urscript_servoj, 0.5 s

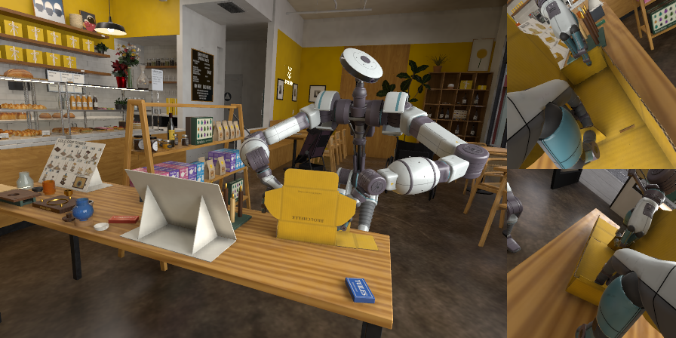R joints 82 37 -64 78 92 -80 -70, 750 -170 74, 3 -14 -99, -22 97 -14, 48, tips 21 12 153, 20 106 155, 9 54 93. L joints 85 44 -81 95 80 -45 -20, 715 90 41, 0 0 -100, -42 91 0, 0, tips 25 -48 133, 28 -67 134, 9 -56 77. Torso joints 473. Base. Camera 1881 375 530, -84 -49 -21, -51 86 4
servoj([1.4321, 0.6497, -1.1104, 1.3684, 1.6010, -1.3926, -1.2215]) # right
rq_move(152) # right
set_thumb([0.021, 0.012, 0.153]) # right
set_index([0.020, 0.106, 0.155]) # right
set_middle([0.009, 0.054, 0.093]) # right
servoj([1.4821, 0.7698, -1.4092, 1.6570, 1.4042, -0.7922, -0.3448]) # left
rq_move(255) # left
set_thumb([0.025, -0.048, 0.133]) # left
set_index([0.028, -0.067, 0.134]) # left
set_middle([0.009, -0.056, 0.077]) # left
set_torso([0.473])
set_base([0.000, 0.000, 0.0000])

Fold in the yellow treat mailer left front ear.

servoj([1.4343, 0.6471, -1.1108, 1.3620, 1.5997, -1.3939, -1.2225]) # right
rq_move(159) # right
set_thumb([0.021, 0.011, 0.153]) # right
set_index([0.022, 0.099, 0.154]) # right
servoj([1.4744, 0.7644, -1.4095, 1.6342, 1.4248, -0.7924, -0.3625]) # left
set_thumb([0.026, -0.062, 0.125]) # left
set_index([0.031, -0.055, 0.126]) # left
set_middle([0.009, -0.055, 0.080]) # left
